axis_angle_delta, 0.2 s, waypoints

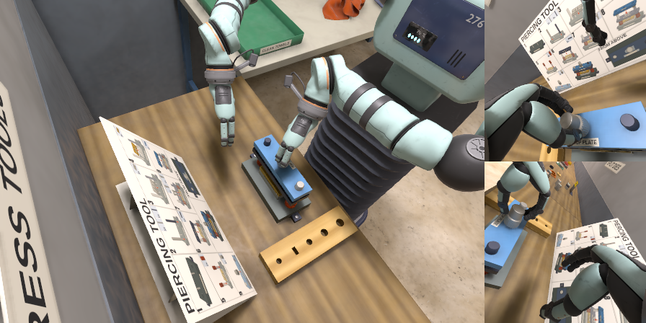R 491 -208 186, 0 1 -100, 59 81 0, 65, tips 13 0 104, 20 78 105, 5 79 105. L 414 -76 164, 1 -1 -100, -93 -37 0, 27, tips 13 -20 104, 20 -59 105, 5 -59 105. Base. Camera 784 114 741, -40 -35 -85, -75 66 9

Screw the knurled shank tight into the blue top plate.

right position: 0.0 0.1 0.0; rotation: -0.97 -0.04 0.25 0.1; gripper: 6.5; index: 0.0 0.1 0.0; middle: 0.0 0.0 0.0
left position: 0.0 0.2 -0.1; rotation: 0.48 0.09 -0.87 1.2; gripper: 1.8; thumb: 0.0 -0.5 0.0; index: 0.0 0.5 0.0; middle: 0.0 0.5 0.0
base: 0.0 0.0 0.0
